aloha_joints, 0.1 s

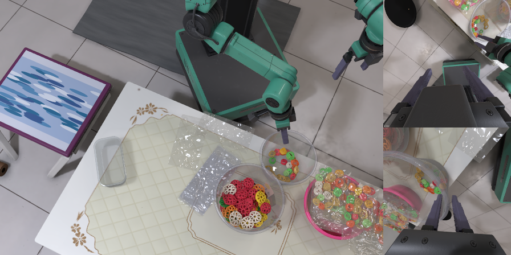R joints 8 9 -42 80 11 -60 -34, 447 -46 84, 29 20 -94, -93 30 -22, 24. L joints 61 52 -77 128 70 -93 74, 389 128 308, 0 0 -100, 0 -100 0, 80. Torso joints 593. Camera 753 -494 1282, -34 14 -93, 35 94 1
[1.063, 0.902, -1.346, 2.231, 1.216, -1.617, 1.286, 1.00, 0.141, 0.158, -0.731, 1.403, 0.185, -1.048, -0.593, 0.30, 0.593]

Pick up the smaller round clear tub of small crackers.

[1.063, 0.902, -1.346, 2.230, 1.216, -1.617, 1.285, 1.00, 0.142, 0.155, -0.733, 1.400, 0.185, -1.048, -0.592, 0.24, 0.593]
